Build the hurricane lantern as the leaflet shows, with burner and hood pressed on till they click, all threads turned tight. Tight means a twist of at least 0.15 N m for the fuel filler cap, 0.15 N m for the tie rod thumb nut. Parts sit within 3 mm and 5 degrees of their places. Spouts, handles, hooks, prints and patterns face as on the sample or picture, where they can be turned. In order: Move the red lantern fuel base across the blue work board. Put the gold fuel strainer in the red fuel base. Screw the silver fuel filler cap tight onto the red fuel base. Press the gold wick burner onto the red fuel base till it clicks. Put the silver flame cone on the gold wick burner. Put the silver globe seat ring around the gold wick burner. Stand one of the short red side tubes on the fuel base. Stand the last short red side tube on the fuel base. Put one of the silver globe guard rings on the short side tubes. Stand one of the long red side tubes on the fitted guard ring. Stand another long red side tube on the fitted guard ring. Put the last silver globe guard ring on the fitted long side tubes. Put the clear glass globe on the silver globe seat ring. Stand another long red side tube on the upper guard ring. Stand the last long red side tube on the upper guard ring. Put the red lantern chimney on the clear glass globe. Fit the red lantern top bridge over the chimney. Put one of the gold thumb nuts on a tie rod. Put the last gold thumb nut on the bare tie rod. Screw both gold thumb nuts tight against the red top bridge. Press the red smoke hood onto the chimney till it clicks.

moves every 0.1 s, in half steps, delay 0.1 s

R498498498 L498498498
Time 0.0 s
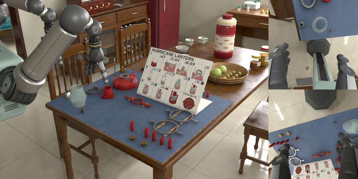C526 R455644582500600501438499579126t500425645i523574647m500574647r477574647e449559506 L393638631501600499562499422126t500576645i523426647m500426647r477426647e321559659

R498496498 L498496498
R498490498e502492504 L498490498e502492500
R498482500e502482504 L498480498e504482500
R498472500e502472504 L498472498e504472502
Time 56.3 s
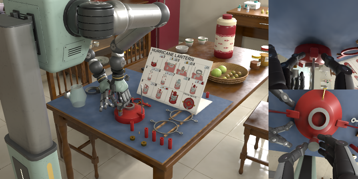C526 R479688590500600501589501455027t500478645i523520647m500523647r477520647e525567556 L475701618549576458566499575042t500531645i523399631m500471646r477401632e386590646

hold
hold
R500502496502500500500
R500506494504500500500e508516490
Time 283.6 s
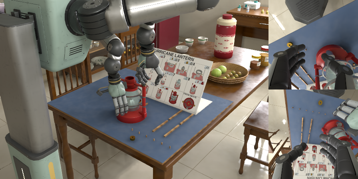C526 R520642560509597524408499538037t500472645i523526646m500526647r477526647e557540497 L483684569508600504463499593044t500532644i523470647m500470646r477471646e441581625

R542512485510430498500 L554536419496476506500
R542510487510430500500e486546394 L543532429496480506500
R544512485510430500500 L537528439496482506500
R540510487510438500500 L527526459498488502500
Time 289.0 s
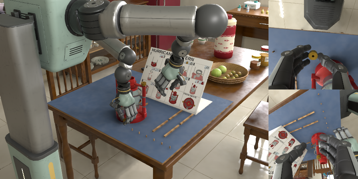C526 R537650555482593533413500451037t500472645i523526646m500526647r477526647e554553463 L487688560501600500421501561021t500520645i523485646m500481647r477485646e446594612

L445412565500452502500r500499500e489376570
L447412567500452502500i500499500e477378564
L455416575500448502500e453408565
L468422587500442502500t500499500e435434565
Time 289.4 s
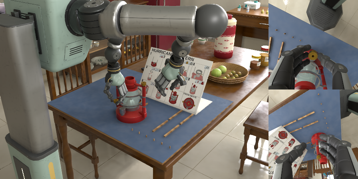C526 R537650554482593533413500451037t500472645i523526646m500526647r477526647e554553462 L476668574501600501404501529021t500520645i523485646m500481647r477484646e443569628

L482434600500438502500e433428557
L498444606500438500500t500498500e437434543
L508452604500440500500e437460537
L510456604500440500500e441472531
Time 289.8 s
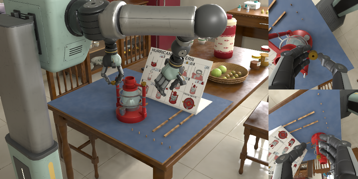C526 R537650554482593533413500451037t500472645i523526646m500526647r477526647e554553462 L474653599501600500403501477021t500520645i523484646m500481647r477484646e424552643

L508460594500446500500
L505470574500458500500
L503488552500470500500
L501508528502482500500m500502499
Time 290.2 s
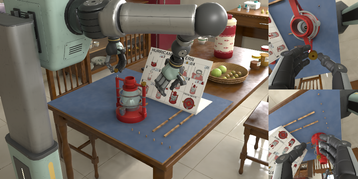C526 R537650555482593533413500451037t500472645i523526646m500526647r477526647e554552463 L477647616501600500416501446021t500520645i523484646m500481647r477484646e416549647

L498516512
L498510504500498500500
Lt500499499
hold
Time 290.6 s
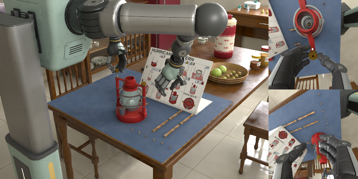C526 R537650554482593533413500451037t500472645i523526646m500526647r477526647e554552462 L477649618500600500418500443022t500520645i523484646m500480647r477484646e416550647

hold
hold
L498502500t500496499i500501500m500504500r500501500
L498508500500500498500t500495499i500502500
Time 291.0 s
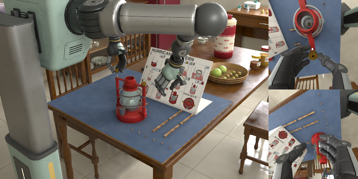C526 R537650554482593533413500451037t500472645i523526646m500526647r477526647e554552463 L477650618500600500418500443022t500520645i523484646m500481647r477484646e416550647

L496510500m500505499r500502500
L496510500m500504499r500501500
L496508500t500498500
L496508500t500499500i500499500r500499500
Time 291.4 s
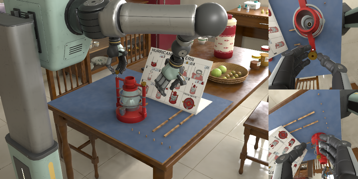C526 R537650554482593533413500451037t500472645i523526646m500526647r477526647e554552463 L477652618501600500418501443021t500519645i523486646m500480647r477486646e415552647

L496508500
L498510500m500503499
L498506500
L496502500t500499499
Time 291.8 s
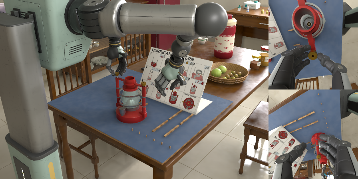C526 R537650554482593533413500451037t500472645i523526646m500526647r477526647e554552463 L477654618501600500418501443021t500519645i523485646m500480647r477485646e416553647

hold
hold
Lt500499500i500499500
Lr500499500
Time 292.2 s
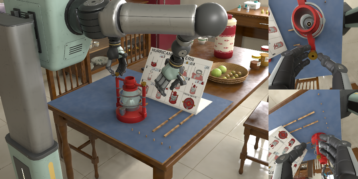C526 R537650554482593533413500451037t500472645i523526646m500526647r477526647e554552463 L477654618501600500418501443022t500520645i523485646m500480647r477485646e416553647

L498500498
L498506498502500498500
L496510498506508498500
L496506498504548500500e510488496
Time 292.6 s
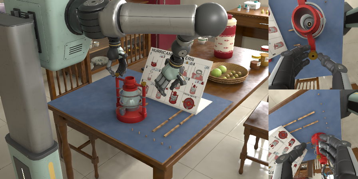C526 R537650554482593533413500451037t500472645i523526646m500526647r477526647e554552463 L477655618502600501417502444022t500520645i523484646m500481647r477484646e416554647

L496500500500590500500
L496498502498610502500
L496498502498614502500e506474496
L496500500500612500500
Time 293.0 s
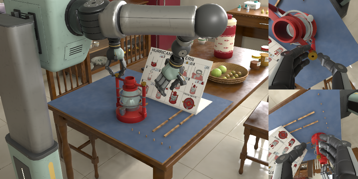C526 R537650554482593533413500451037t500472645i523526646m500526647r477526647e554552462 L477656618502600501400502507022t500520645i523484646m500480647r477484646e417551646

L498498500500614502500e516474490
L498498500500614502500
L498500500500612502500e520472486
L498500500500612500500
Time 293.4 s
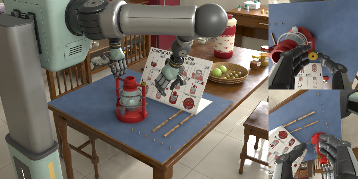C526 R537650554482593533413500451037t500472645i523526646m500526647r477526647e554552462 L477656618501600500440501580022t500520645i523484646m500480647r477484646e419545645

L498498500500614500500
L498498500500612500500e518472484
L498500500500612500500e512482490
L498498498500612498500e508494494
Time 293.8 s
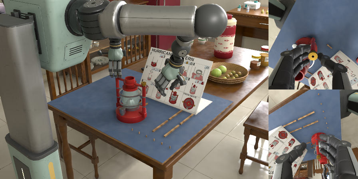C526 R537650554482593533413500451037t500472645i523526646m500526647r477526647e554553462 L477656618500600500533500594022t500520645i523484646m500480647r477484646e423538641

L498498498500612498500e504502498
L498500498500616500500e504502498
L498500498500612500500e500508502
L498498498500614500500
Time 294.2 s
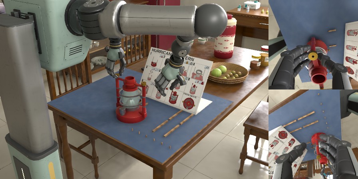C526 R537650555482593533413500451037t500472645i523526646m500526647r477526647e554552462 L477656618500600500588500547022t500520645i523484646m500480647r477484646e424538641

L498498498500614500500e502504500
L496498498500614498500
L496500498500614498500e498504502
L496500500500614500500
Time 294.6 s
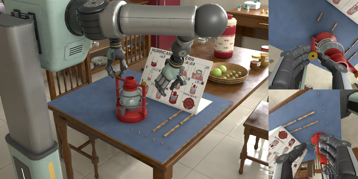C526 R537650554482593533413500451037t500472645i523526646m500526647r477526647e554552462 L477656618501600500593499464023t500520645i523484646m500480647r477484646e424537641

L498498500500614500500e502504500
L498498500500614498500m500503499
R498498500 L496500498500612500500e502504500
L496498498500612500500
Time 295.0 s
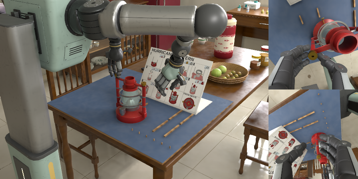C526 R537650555482593533413500451037t500472645i523526646m500526647r477526647e554552462 L477656618501600500532500405022t500520645i523484646m500480647r477484646e424537641

L496498498500604500500
L496498498500566500500
hold
hold
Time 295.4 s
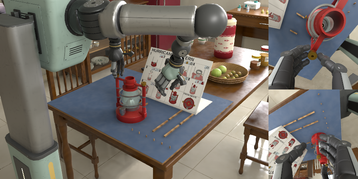C526 R537650554482593533413500451037t500472645i523526646m500526647r477526647e554552462 L477656618500600500472500404023t500520645i523484646m500479647r477484646e425535640

L498500500500500498500
hold
hold
R492498506498484498500t500498500i500502500m500501500r500502500 L498496500m500503499
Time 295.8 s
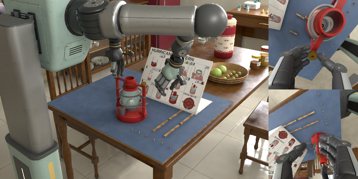C526 R537650554482593533413500451037t500472645i523526646m500526647r477526647e554552462 L477656618501600500472501404022t500519645i523484646m500479647r477484646e425535640

R488498514496464498500m500502500 L498496500500498500500m500501500
R483496526494446496500 Lt500501500m500499500
R479496530494434494500m500501500 L498498502500490500500i500499500r500499500
R475496532494428492500e512474602 L498498502500452500500t500502500i500498500m500499500r500498500
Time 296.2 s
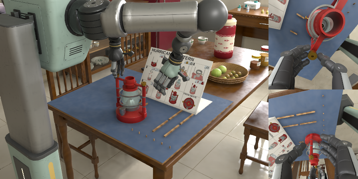C526 R535649558475594523432501427040t500471645i523527646m500528647r477528647e557550472 L477656618501600500474501403024t500520645i523484646m500478648r477484646e425535640

R473496531496426490500e504468610 L496498500500412500500t500502500i500498500m500499500
R473496533496424490500 L496498498500392500500t500503500i500496500m500497500r500496500
R473496533498424490500 L498498500500386500500t500506500i500492500m500494500r500493500
R473496531500424490500 L498500500500386500500m500496499
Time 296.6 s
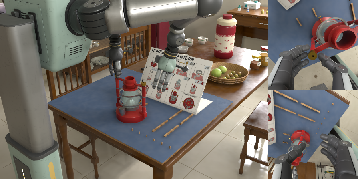C526 R529649565474596505484501401040t500470645i523528646m500528647r477528647e558544494 L477656618500600500540500408028t500522645i523481647m500476647r477481646e423539642

R473496529500424490500 L498500498500388500500m500499499
R473496529502424490500e472470591 L498498500500386500500
R473496531504426490500e470478581 L496498500500388500500m500501500
R473496531506424490500e477498566 L496498500502386500500
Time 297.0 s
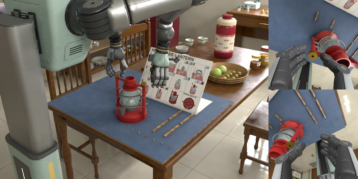C526 R524649572482598493541501409040t500470645i523528646m500528647r477528647e554539514 L477656618500600500596499471035t500527645i523475647m500474647r477476646e420546645

R473498529506424492500e475500562 L498498500502386500500
R473498527506424494500 L500498498500386500500
R473496527508424494500 L498498498500386500500
R473496529510424496500 L496500500500386500500e494522504
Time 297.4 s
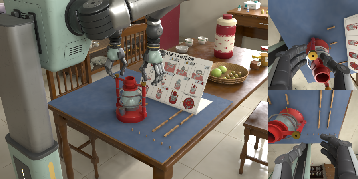C526 R519648579493599491585501447040t500470645i523528646m500528647r477528647e548536527 L477656618500600500584500554035t500527645i523475647m500475647r477475646e417552646

R475496528510424496500 L498500500500386500500
R475498528510424498500e486492522 L500498498500384498500e498512500
R477498526508430500500e480488524 L496498498500388500500e500500500
R480498522508438500500 L498496498500386500500e502502500
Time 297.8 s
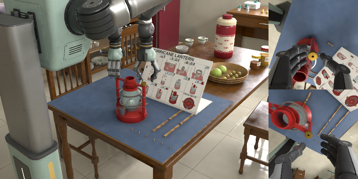C526 R514648586499600496600501501040t500470645i523528646m500528647r477528647e544533535 L477656618501600500513500599035t500527645i523475647m500475647r477475646e416556647

R484498518508450500500 L498498498500384500500e504498500
R488504510504468502500 L498500498500388500500
R494506504502480502500 L498498498500386500500e502502500
R498504502502490500500 L498498498500386500500e504496500
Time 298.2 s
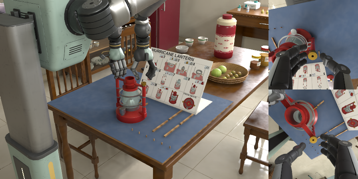C526 R511649590500600500594500535040t500470645i523528646m500528647r477528647e540531538 L477656619501600500425500566035t500527645i523475647m500475647r477475646e416556647

Re498504504 L500498496500386500500e500504500
R498498498 L498498496500386500500e504500500
Re500504502 L498498498500386500500e502500500
L498498498500386498500
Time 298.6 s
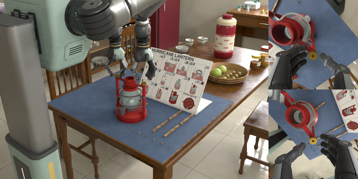C526 R511649590500600501593500536040t500470645i523528646m500528647r477528647e540531538 L477656618500600500401500486035t500527645i523475647m500475647r477475646e416556647

L498500498500394498500e496520502
L498500498500434500500
hold
hold
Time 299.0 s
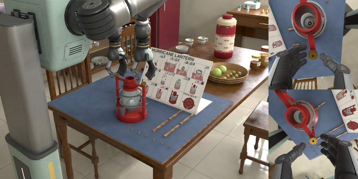C526 R511649590500600501593500536040t500470645i523528646m500528647r477528647e540531538 L477656618501600500421501439035t500527645i523475647m500475647r477475646e415558647

L498498498500500500500
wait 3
R498498496 L500498498
hold
hold
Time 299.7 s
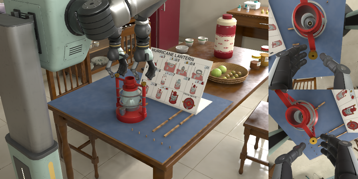C526 R511649590500600501593500536040t500470645i523528646m500528647r477528647e540531538 L477656618501600500421501439035t500527645i523475647m500475647r477475646e415558647

hold
R498516496t500502500m500499500 L498500498i500499500m500499500r500499500
R498532496t500506499i500498500m500497500r500498500
R498534498t500502500i500499500m500499500r500499500 Lr500499500
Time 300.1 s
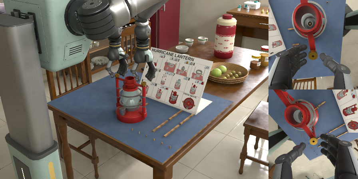C526 R510652589500600501593500536039t500471645i523527646m500528647r477528647e541532538 L477656618501600500421501439035t500527645i523474647m500474647r477475646e415558647

R500528500t500504499i500498500m500498500r500498500
R500514498t500499500i500499500m500499500r500499500
hold
hold
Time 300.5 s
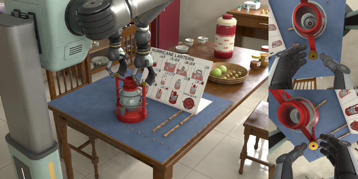C526 R511657590500600501593500536034t500474645i523526646m500526647r477526647e541536540 L477656618501600500421501439035t500527645i523474647m500474647r477474646e415559647

Rt500507500i500490500m500492500r500490500
Ri500488501r500488501 L498498498
R498500498i500488501m500494500r500488501
Ri500489500r500489500
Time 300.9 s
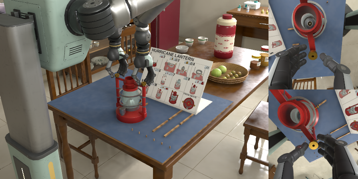C526 R511657590500600501593500536024t500478645i523517647m500520647r477517647e541536540 L477656618501600500421501439036t500527645i523474647m500474647r477474646e415559647

Rm500496499r500492499
Rm500495499
R498498498t500502501m500493499
Rt500503501m500492499
Rm500491498
Rt500504499
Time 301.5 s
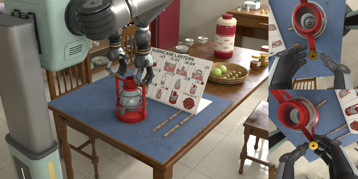C526 R511657590500600501593500536020t500481646i523508647m500518647r477508647e541536540 L477656618501600500421501439036t500527645i523474647m500474647r477474646e415558647

Rm500491496
hold
Lt500493499i500510500m500508500r500509500
Li500512501r500512501
Li500513501r500512501
Li500511500r500511500
Lt500498500i500508499m500503499r500508499
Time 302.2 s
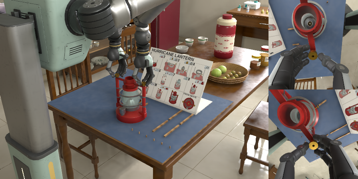C526 R511657590500600501593500536020t500481646i523508647m500518647r477508647e541536540 L477656618501600500421501439024t500522645i523484648m500480647r477484647e415558647

Lm500505499
Lm500506498
Lt500498501m500508499
hold
Lt500497500m500508498
Lt500496499m500508497
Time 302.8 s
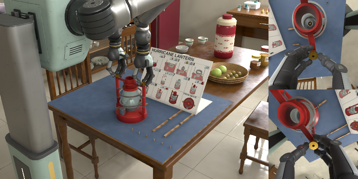C526 R511657590500600501593500536020t500481646i523508647m500518647r477508647e541536540 L477656618501600500421501439021t500520646i523492647m500482647r477492647e415558647

Lm500508496
Lt500495498
R498498498500508502500 L498500498500508500500
R498498498500548502500 L498498498500548500500
R496500498500590500500 L498498498500590500500
R496498500500608500500 L498498498500608500500e510474496
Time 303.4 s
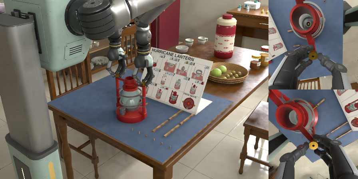C526 R511657590499600501599501512020t500481646i523508647m500519647r477508647e542539539 L477656618501600500408501460020t500519645i523492647m500481646r477492647e416557647

R498498500500616500500 L498498498500614500500
R498500500500614500500 L498498498500614500500
R498500500500616500500e506526496 L498498498500616500500e510476494
R496498500500612500500 L498498498500612500500t500501500m500501501
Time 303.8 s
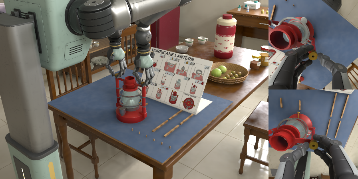C526 R511657590499600501581501441020t500481646i523508647m500519647r477508647e545544537 L477656618500600500406500534020t500519645i523492647m500482646r477492647e417553646

R496498500500614500500 L498498498500614500500
R498498500500612500500 L498500498500612500500t500500499e512474492
R498498502500614500500 L498498498500614500500t500498499m500503500
R498500502500614500500 L498498498500614500500t500497499m500504499
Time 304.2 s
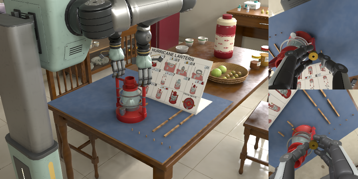C526 R511657590499600501508501400020t500481646i523508647m500519647r477508647e547549535 L477656618500600500465500594023t500521645i523492647m500481647r477492647e419547645

R498498500500614500500e502522498 L500500500500612500500t500495498m500505498e510474492
R498498500500612500500 L500498498500612500500
R498500500500614500500 L498498498500614500500e516470486
R498498500500612500500e500512502 L500498498498612500500t500498500m500501499
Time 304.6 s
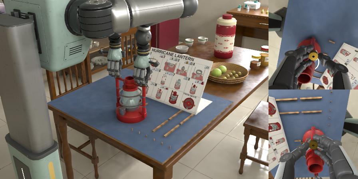C526 R511657589499600501429500430020t500480646i523508647m500518646r477508647e548555533 L477656618500600501549499587021t500521645i523492647m500482647r477492647e422541643

R498498500500614500500e498500504 L500498496500614500500t500497501m500501498e508494494
R498498500500612500500 L498498496500612498500t500496501m500502498
R498498500500612500500e500502502 L496500498500612500500t500495501m500504498e498504502
R498500500500614500500t500500499m500500501e498496504 L496498500500614500500t500495499m500505498e500510502
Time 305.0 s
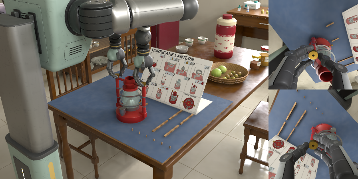C526 R511657589500600501400500508020t500480646i523508647m500518646r477508647e548557533 L477656618501600500598499520022t500520646i523492647m500481646r477492647e424537641

R498498498500614500500t500501498 L496500500500614500500t500495498m500506499
R498498498500614502500e500498502 L498500500500612500500e508494494
R498500498500614502500t500503497m500498499 L498498500500614500500e498502502
R496498498500612500500t500505498m500497499e498500504 L498498500500614498500t500501498m500502501e496508504
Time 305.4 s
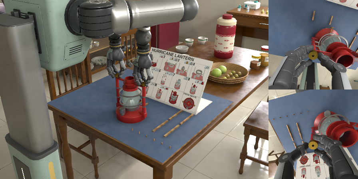C526 R511657589499600501442499582023t500479645i523508647m500519648r477508647e548556533 L477656618500600500579500438020t500519646i523492647m500481646r477492647e424537641

R496498498500614500500m500496498e498496504 L498498500500614498500t500502498m500503501e498506502
R496498500500614500500 L498500498500614500500t500502497m500505500
R496498498500606500500e500516500 L498500498500606500500m500507499
R496498498500566500500 L498498496500566500500t500499499m500508498
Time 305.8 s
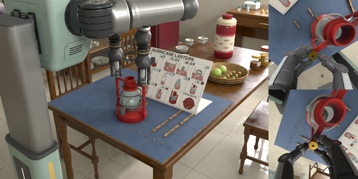C526 R511657589500600501524499597022t500480644i523508647m500519647r477508647e548557532 L477656618500600500504500400023t500521644i523492647m500480648r477492647e424537641

L498498496t500497501m500508496
Lt500498502m500501498
R496498500500500500500 Lt500497503m500502497
Rt500500501m500499500
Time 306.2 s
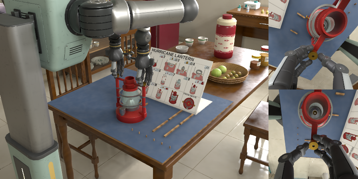C526 R511657589500600501551499586021t500480644i523508647m500519647r477508647e548558532 L477656618500600500475500403023t500521645i523492647m500480647r477492647e425535639

Lt500499500m500502500
R498498500500498500500t500500499m500501500 L498498498500498498500t500501498m500501501
R498498498500496500500t500500499i500501500r500501500 Lt500502498i500499500m500501501r500499500
R498498498500490500500t500499499i500502500m500501500r500502500 L498498498500490500500t500503498i500498500m500501500r500498500
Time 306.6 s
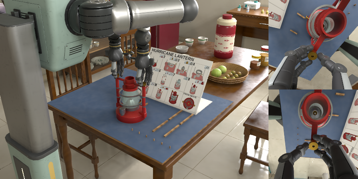C526 R511657589499600501551500586023t500479644i523508647m500520647r477508647e548558532 L477656618501600500476500403024t500520645i523492647m500479647r477492647e425535640

R500498498500452500500m500501500 L500498498500452500500t500503499m500500499
R502496498500412500500t500497500i500504500m500503500r500504500 L500498500500412500500t500504500i500496500m500498500r500496500
R500496496500394500500t500493501i500509500m500506500r500509500e498476506 L498496500500394500500t500508500i500491500m500494499r500491500
R500498496500388500500t500492501i500512500m500506500r500512500 L498496500500388500500t500507501i500488500r500488500
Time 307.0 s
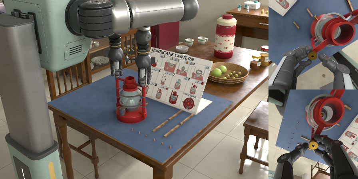C526 R511657589499600501497499600029t500477644i523513647m500523647r477513647e548555533 L477656618501600500531500405030t500525644i523487647m500477647r477487646e423539642

R500498498500386498500i500512500m500503500r500512500 L498498498500386500500i500488500m500498500r500488500
R500498500500388500500t500497500e492474512 L500498500500388500500t500502501e494526508
R500498500500388500500t500499500m500499500 L498500500500388500500t500500501m500501500
R500498498500386500500t500501500 L498500498500386500500t500498500
